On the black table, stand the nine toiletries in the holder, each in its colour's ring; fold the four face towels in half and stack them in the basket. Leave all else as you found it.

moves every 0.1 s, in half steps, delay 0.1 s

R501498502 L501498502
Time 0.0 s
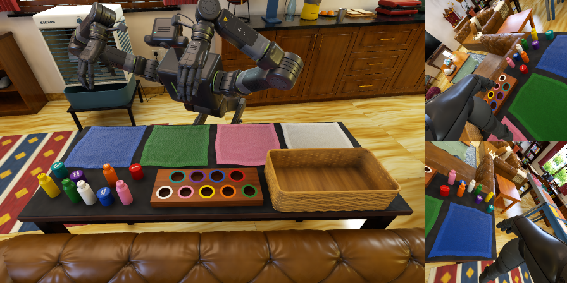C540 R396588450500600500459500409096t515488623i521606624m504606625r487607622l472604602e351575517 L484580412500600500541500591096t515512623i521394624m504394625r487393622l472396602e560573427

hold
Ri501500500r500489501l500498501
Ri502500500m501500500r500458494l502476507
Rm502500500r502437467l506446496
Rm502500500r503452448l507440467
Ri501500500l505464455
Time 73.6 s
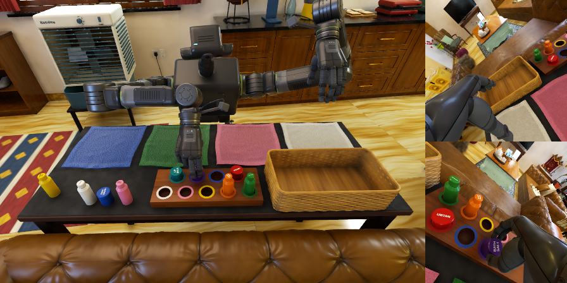C540 R488627370500600500501500400032t515522624i524569625m506570625r490543556l478542551e410586413 L580580406500600500499500600096t515512623i521394624m504394625r487393622l472396602e623588462

R498508502
R498508502
R498508502
R498508502
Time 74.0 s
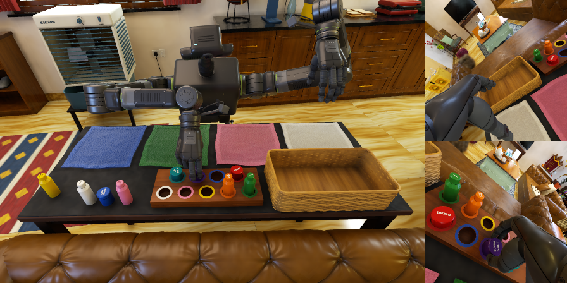C540 R488629370500600500501500400032t515522624i524569625m506570625r490543556l478542551e410587412 L580580406500600500499500600096t515512623i521394624m504394625r487393622l472396602e623588462

R500508502
R500506502
R498496502
R498496502
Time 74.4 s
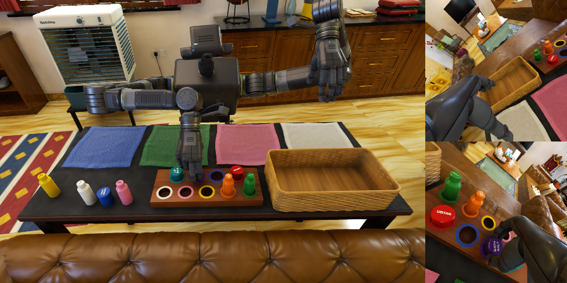C540 R488630369501600500500500400032t514523624i524569625m506570625r490543556l478542551e410587412 L580580406500600500499500600096t515512623i521394624m504394625r487393622l472396602e623588462

hold
Rt502514497i499494499
hold
hold
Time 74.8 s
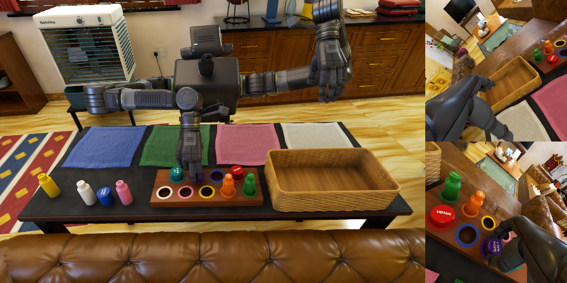C540 R488630369500600500500500400032t514522624i524569625m506570625r490543556l478542551e410587412 L580580406500600500499500600096t515512623i521394624m504394625r487393622l472396602e623588462

Rt501508499i500496499m500496499
Rt500501500i500499500m500499500
Rt499499500i500501500m500501500
Rt500499500i500502500m500502500
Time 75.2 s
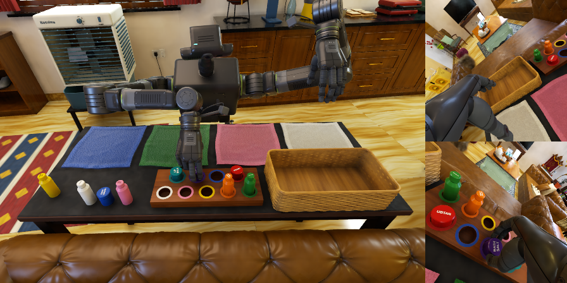C540 R488630369500600500501500400033t515521625i524569625m506571625r490543556l478542551e410587412 L580580406500600500499500600096t515512623i521394624m504394625r487393622l472396602e623588462

Rt500498500i500502500m500502500
Rt500498500i500503500m500503500
Rt500493500i500508500m500507500r500499502l500499501
Ri500508500m500507500r500499504l501498505
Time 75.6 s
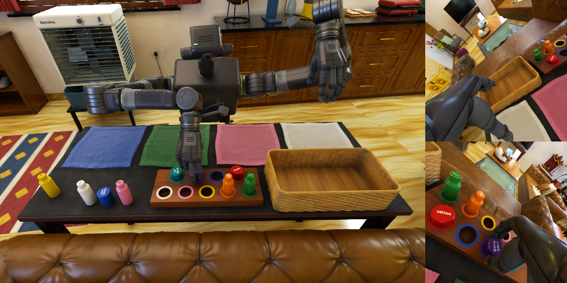C540 R488630369500600500501500400038t515519625i524572625m506573625r490543556l478542551e410587412 L580580406500600500499500600096t515512623i521394624m504394625r487393622l472396602e623588462

Rr500497505l500499504
Rr500499506l501498504
Rr500499505l501498503
Rr500501503l501499503
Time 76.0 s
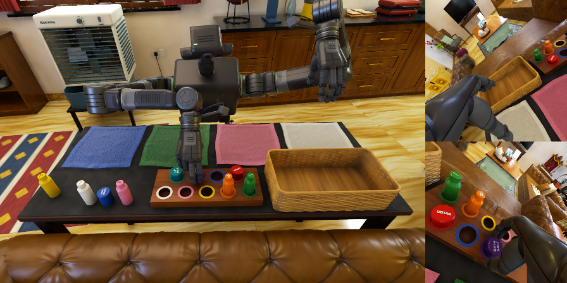C540 R488630370500600500501500400052t515514625i524580625m506580625r490540562l478540555e410587412 L580580406500600500499500600096t515512623i521394624m504394625r487393622l472396602e623588462

Rr500500502
Rl500500501
Rl500500501
Rr500500501
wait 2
R498490502
R498480502
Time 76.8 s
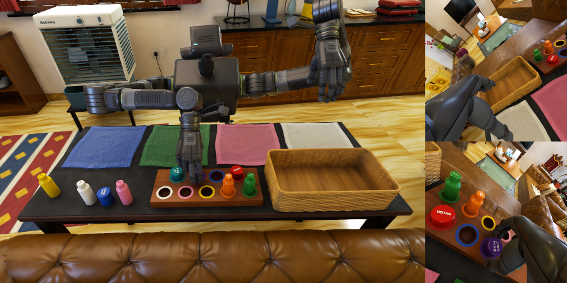C540 R488630370500600500501500400052t515513625i524580625m506580625r490540566l479539559e410587412 L580580406500600500499500600096t515512623i521394624m504394625r487393622l472396602e623588462

R498468502
R500460502
R500450502
R498442502
